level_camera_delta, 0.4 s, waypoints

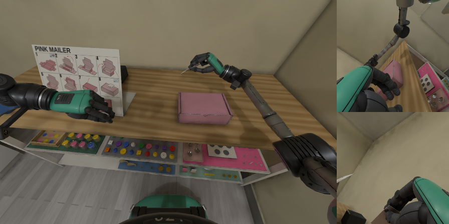R 111 256 510, -87 41 29, -33 -90 27, 0, tips 15 42 123, 23 52 126, 5 52 124, -10 43 56, -22 42 51. L -209 298 232, 41 89 21, -91 41 7, 15, tips 15 -32 124, 24 -61 125, 6 -62 125, -10 -40 66, -21 -39 60. Base. Head 0 41. Camera 441, 0 75 66, 100 0 0

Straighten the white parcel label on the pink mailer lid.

R498500501500500500500t501521491i497487494m500490494r500500500l500500500 L498501501500500500499t500500500i500500500m500500500r500500500l500500500 B495492495 E499500
